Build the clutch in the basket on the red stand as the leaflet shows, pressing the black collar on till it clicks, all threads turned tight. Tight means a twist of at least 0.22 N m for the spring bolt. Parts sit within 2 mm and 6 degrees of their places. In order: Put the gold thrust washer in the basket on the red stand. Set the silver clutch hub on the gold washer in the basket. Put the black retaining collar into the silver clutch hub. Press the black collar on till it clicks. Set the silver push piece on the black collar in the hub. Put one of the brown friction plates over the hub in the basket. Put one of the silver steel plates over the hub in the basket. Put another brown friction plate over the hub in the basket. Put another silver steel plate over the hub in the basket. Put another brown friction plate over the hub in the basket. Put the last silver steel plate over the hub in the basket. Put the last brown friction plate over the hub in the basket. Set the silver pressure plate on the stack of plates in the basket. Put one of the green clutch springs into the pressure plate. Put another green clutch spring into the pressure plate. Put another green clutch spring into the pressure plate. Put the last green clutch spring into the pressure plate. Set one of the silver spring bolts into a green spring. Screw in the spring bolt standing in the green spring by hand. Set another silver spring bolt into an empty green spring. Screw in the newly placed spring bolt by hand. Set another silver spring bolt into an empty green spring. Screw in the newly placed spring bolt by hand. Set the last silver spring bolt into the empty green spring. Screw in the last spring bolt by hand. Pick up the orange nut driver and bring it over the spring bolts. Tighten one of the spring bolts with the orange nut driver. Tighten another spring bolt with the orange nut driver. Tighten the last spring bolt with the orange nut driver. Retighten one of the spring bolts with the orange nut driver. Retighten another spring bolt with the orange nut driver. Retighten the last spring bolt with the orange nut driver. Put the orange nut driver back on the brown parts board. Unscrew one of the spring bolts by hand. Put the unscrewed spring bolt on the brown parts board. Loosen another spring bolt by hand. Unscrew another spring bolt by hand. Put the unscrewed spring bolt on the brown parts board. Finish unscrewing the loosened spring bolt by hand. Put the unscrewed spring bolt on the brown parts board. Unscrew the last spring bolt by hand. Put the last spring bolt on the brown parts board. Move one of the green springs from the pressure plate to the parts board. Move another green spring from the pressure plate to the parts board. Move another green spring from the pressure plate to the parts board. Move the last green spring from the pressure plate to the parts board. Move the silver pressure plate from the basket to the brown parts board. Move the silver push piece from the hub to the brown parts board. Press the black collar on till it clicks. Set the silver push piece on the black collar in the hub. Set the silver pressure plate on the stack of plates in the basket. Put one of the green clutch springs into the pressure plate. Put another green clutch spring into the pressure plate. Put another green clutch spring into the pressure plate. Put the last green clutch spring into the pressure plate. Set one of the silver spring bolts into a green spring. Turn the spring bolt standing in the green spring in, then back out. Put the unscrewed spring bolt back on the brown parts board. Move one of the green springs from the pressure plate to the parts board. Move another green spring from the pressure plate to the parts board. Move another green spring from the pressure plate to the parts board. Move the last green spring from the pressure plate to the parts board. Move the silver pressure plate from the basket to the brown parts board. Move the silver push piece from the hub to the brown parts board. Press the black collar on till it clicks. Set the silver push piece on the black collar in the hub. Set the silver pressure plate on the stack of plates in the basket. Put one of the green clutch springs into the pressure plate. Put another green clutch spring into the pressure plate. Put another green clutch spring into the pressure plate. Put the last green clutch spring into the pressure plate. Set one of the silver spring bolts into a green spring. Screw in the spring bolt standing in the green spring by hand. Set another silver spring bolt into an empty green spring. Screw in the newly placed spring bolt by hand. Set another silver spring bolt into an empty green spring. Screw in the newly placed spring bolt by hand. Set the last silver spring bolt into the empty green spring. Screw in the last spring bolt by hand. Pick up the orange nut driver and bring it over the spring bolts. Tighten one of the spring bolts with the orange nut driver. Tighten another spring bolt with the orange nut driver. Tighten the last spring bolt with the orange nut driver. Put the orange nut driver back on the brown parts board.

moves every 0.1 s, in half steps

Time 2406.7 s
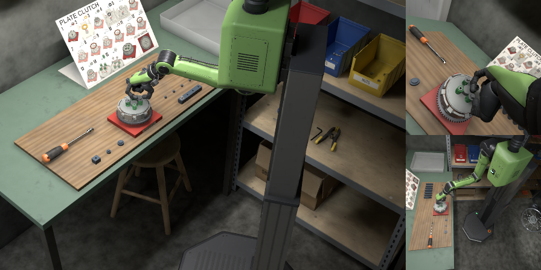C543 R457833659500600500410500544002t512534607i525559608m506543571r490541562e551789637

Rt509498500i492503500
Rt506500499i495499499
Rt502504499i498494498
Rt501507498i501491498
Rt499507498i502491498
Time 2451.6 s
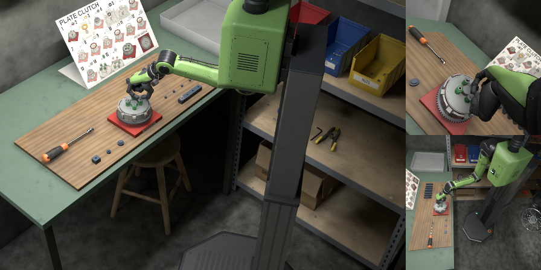C543 R457832659500600500410500545000t513536607i524554609m507544570r490541562e551789637

hold
Rt497501499i501499499
Rt496498499i503502499
Ri503503499
Rt500497500i501504500
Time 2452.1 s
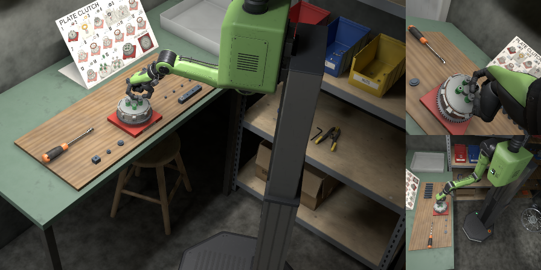C543 R457833659500600500410500545000t508535606i527556608m507544570r490541562e551789637

Rt505497500i496504500
Rt509497500i493504500
Rt508498500i492503500
Rt505501500i495499500
Rt502504499i499494499
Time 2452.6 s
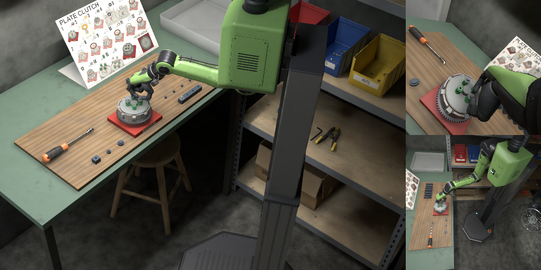C543 R457833659500600500410500545003t518533606i518559608m507544570r490541562e552789637

Rt501507498i501491498
Rt499507498i501492497
hold
hold
Rt499506497i502493497
Rt498507497
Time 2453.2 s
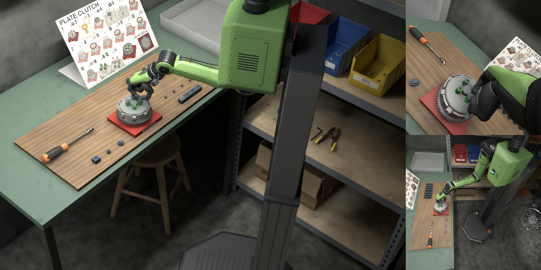C543 R457832659500600500410500545000t517535607i519556608m507544570r490541562e552789637

Rt497507497i503493497
Rt497508497i502493497
Rt498508497i501492497
Rt500508497i500493497
Rt497502500i502498500
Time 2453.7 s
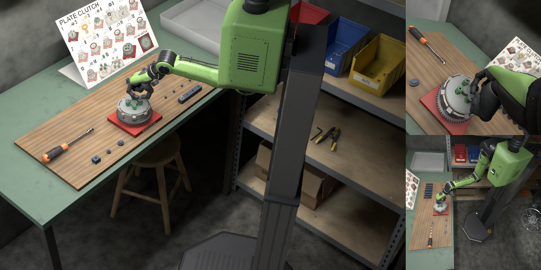C543 R457832659500600500410500545000t512536607i524554609m507544570r490541562e551789637

Rt496500499i504501499
Rt495498499i503503499
Rt498497499
Rt503497500i498504500
Rt508497500i494504500
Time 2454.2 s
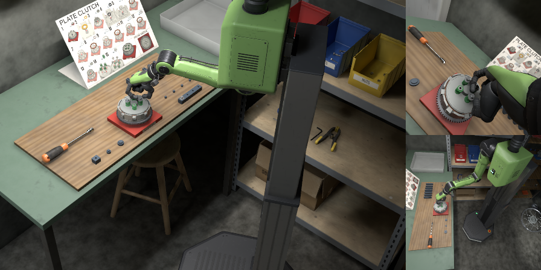C543 R457833659500600500410500545002t510534606i526558608m507544570r490541562e551789637

Rt510498500i492503500
Ri494501500
Rt503502499i497496499
Rt501506499i500492499
Rt500508498i501491498
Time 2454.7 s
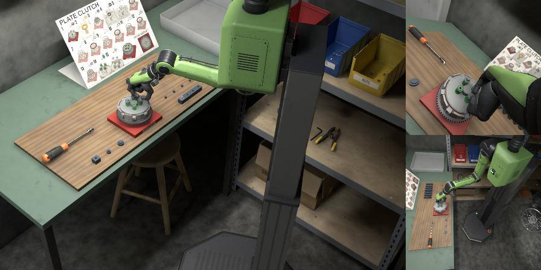C543 R457833659500600500410500545000t518535606i519556608m507544570r490541562e552789637

Rt499506499
hold
Rt498506498i502494497
Rt498507497i502493497
Rt497507497i502493497
Ri502493497
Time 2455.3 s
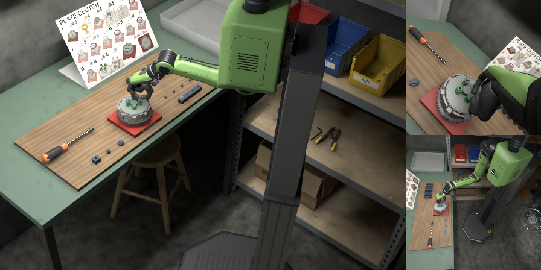C543 R457832659500600500410500545000t515535607i520555609m507544570r490541562e551789637

Rt498508497
Ri501493497
Rt500508497
Rt497500499i503499499
Rt495498499i504502499
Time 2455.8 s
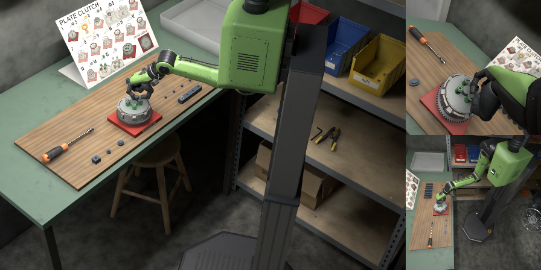C543 R457832659500600500410500545000t512537607i525554609m507544570r490541562e551789637

Ri503503499
Rt500497500i499504500
Rt506497500i495504500
Rt510497500i492504500
Ri493502500
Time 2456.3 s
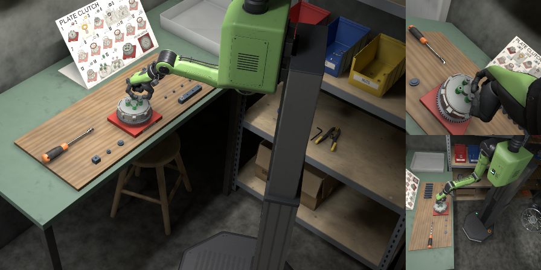C543 R457833659500600500410500545004t514533606i522559608m507544570r490541562e552789637

Rt505501499i496498499
Rt501505499i499494499
Rt501507498i501491498
Rt499506498i501492498
Rt499506498
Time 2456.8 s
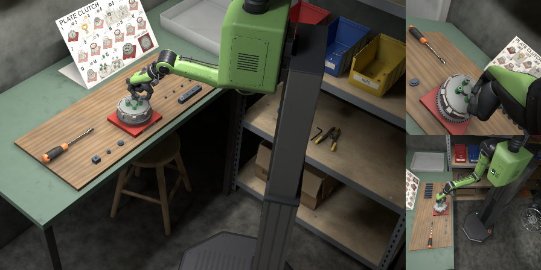C543 R457832659500600500410500545000t518535606i519556608m507544570r490541562e551789637

hold
Rt498507497i502494497
Rt498507497i503493497
Rt497508497
hold
Rt498508497i500492496
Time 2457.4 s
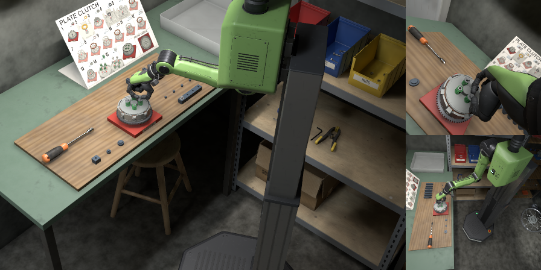C543 R457832659500600500410500545000t513536607i523555609m507544570r490541562e551789637

Rt500508497
Rt497501499i502498499
Rt496499499i503501499
Rt495498499i503503499
Rt499497500i501504500
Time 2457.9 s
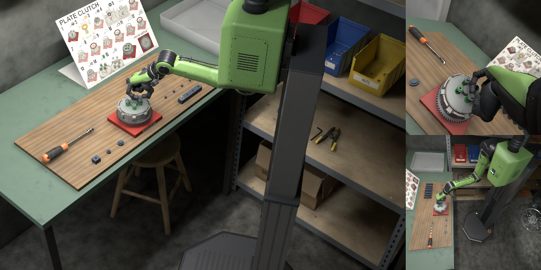C543 R457833659500600500410500545000t509536606i527555608m507544570r490541562e551789637

Rt504497500i497505500
Rt509497500i493504500
Rt509498500i492503500
Rt506500500i495500500
Rt503503499i498495499
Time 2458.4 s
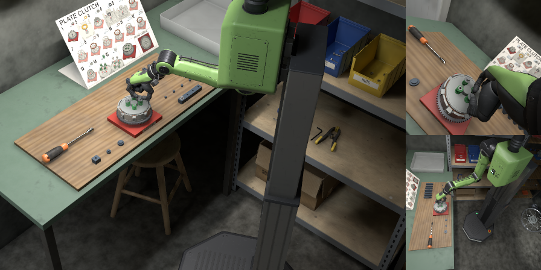C543 R457833659500600500410500545004t518533606i519560608m507544570r490541562e552789637

Rt501506498i501492498
Rt500507498i501491498
Rt499506498
Rt498506498
Rt498507497i502494497
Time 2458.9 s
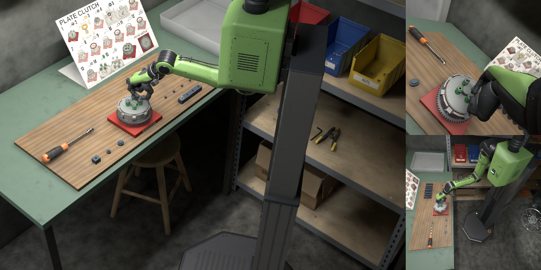C543 R457832659500600500410500545000t517535607i519556608m507544570r490541562e551789637

Rt497507497
Ri503493497
Rt498508497
Ri501492497
Rt499508497
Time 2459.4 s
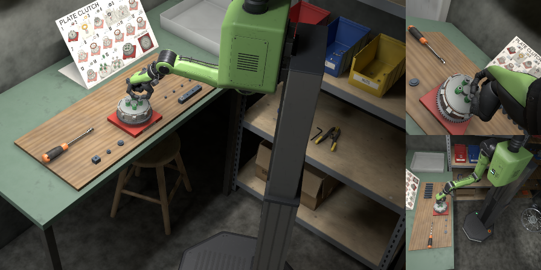C543 R457833659500600500410500545000t513536607i524554609m507544570r490541562e551789637

hold
Rt496500499i502500499
Rt495498499i503503499
Rt497497499
Rt502497500i499505500
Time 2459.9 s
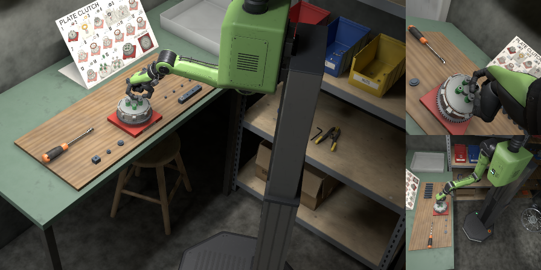C543 R457833659500600500410500545000t508535606i527556608m507544570r490541562e551789637

Rt507497500i494504500
Rt510498500i492503500
hold
Rt504502500i497497500
Rt501505499i500493499
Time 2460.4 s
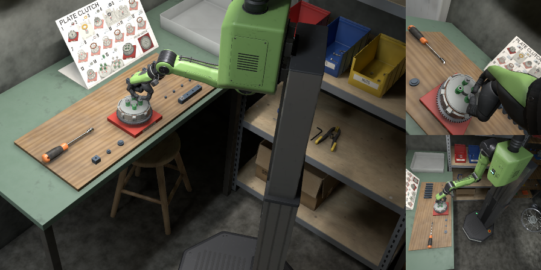C543 R457833659500600500410500545002t518534606i519558608m507544570r490541562e552789637

Rt501507498i501491497
Rt499506498
Ri501494497
Rt498506498
Rt498506497i502493497
Rt498507497
Rt498507497i503493497
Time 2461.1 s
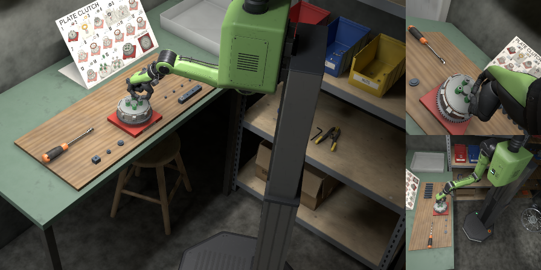C543 R457832659500600500410500545000t516535607i520556609m507544570r490541562e551789637

Rt498508497i502492497
Rt498508497
Rt499508497
Rt497501499i501499499
Rt495498499i503502499
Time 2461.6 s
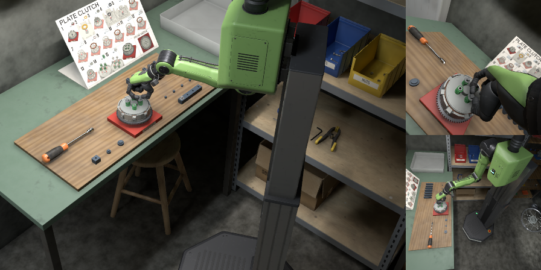C543 R457833659500600500410500545000t511537606i525553608m507544570r490541562e551789637

Ri503503499
Rt500497500i501504500
Rt505497500i496504500
Rt509497500i492504500
Rt509498500i492503500
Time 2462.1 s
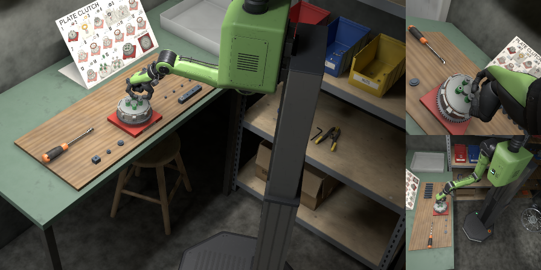C543 R457833659500600500410500545004t515533606i521560608m507544570r490541562e552789637

Rt506501500i496499500
Rt502504499i499494499
Rt501507498i501491498
Rt499507498i501492497
hold
Rt498506498
Rt498506497i502493497
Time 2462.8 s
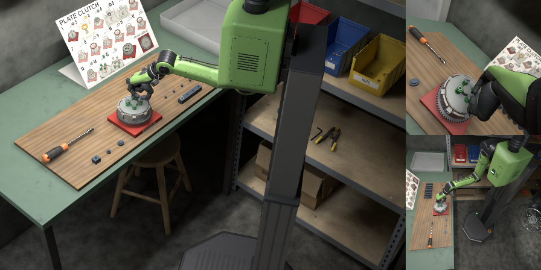C543 R457832659500600500410500545000t517535607i519556608m507544570r490541562e552789637

Rt498507497
Rt498507497i503493497
Rt498508497i502493497
Rt498508497i501492497
hold
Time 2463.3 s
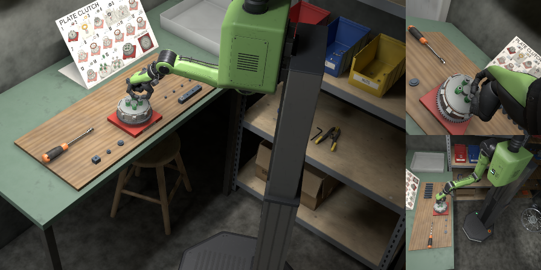C543 R457833659500600500410500545000t513536607i523555609m507544570r490541562e551789637

Rt501506498i499494497
Rt499504498i500497497
Rt496500499i503501499
Rt495498499i504503499
Rt498497500i502504500
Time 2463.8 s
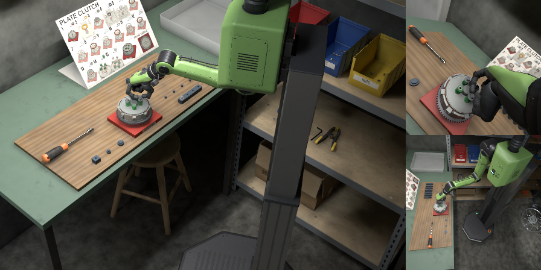C543 R457833659500600500410500545000t508536606i527556608m507544570r490541562e551789637

Rt503497500i498504500
Rt508497500i494504500
Rt508497500i492503500
Rt499500500i501500500
Rt500500501i500501500m500500503r500499503
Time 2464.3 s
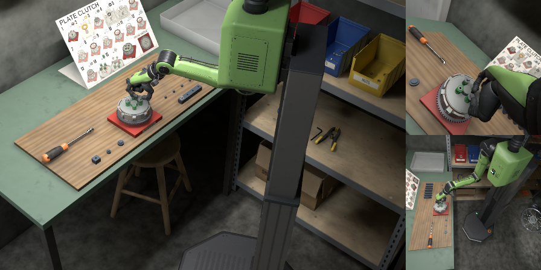C543 R457833659500600500410500545004t514533606i523560608m507544570r490541562e552789637

Rt503499500i498502500m499499505r500499504
Rt504500500i495502500
Ri497500500
hold
Ri499499500
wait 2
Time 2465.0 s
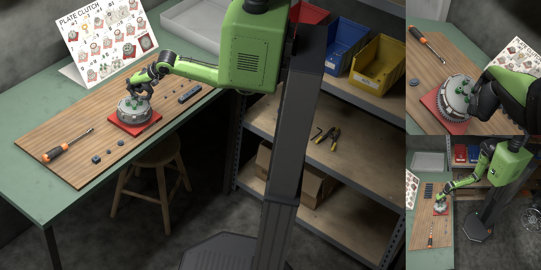C543 R457833659500600500410500545004t517533606i518561608m506543574r490540566e551789637

R500500498
R498502496500498500500
hold
R500500498
hold
Rt501504500i501495500
